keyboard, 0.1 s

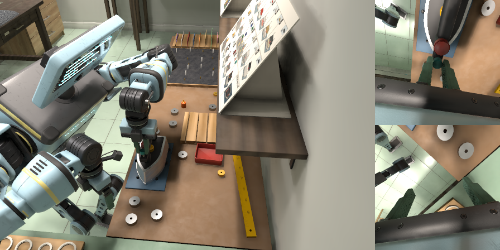R -283 752 545, -1 100 0, 76 1 -65, 97. L -160 698 694, 1 100 0, 99 -1 -11, 19. Base. Camera 862, -1 65 76, 100 1 0

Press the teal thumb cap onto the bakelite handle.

L> f4 x19
